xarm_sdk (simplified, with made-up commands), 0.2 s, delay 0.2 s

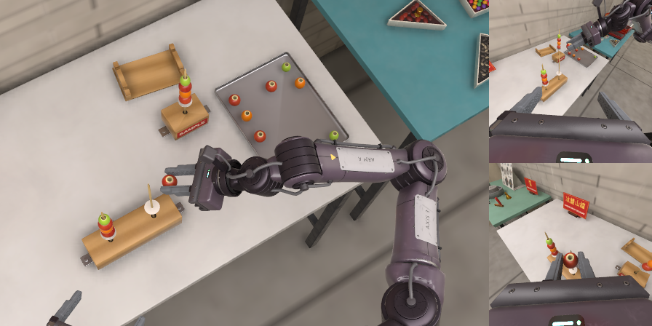R 578 -167 1116, 72 38 -58, 47 -88 0, 28. L 487 101 1174, 21 -81 -55, -95 -29 8, 110. Base. Camera 253 191 2405, 17 -35 -92, -78 -62 9
right.set_servo_cartesian([577.6, -167.2, 1115.7, 179.8, -54.8, 28.2])
right.set_gripper_position(220)
left.set_servo_cartesian([487.2, 101.2, 1174.3, 171.8, -56.6, -66.0])
left.set_gripper_position(850)
base.move(0.0, 0.0, 0.0)

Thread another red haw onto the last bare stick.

right.set_servo_cartesian([612.8, -148.1, 1107.8, 179.4, -54.6, 28.5])
right.set_gripper_position(205)
left.set_servo_cartesian([488.3, 102.0, 1173.8, 171.8, -56.6, -66.0])
base.move(0.2, 0.0, 0.0)
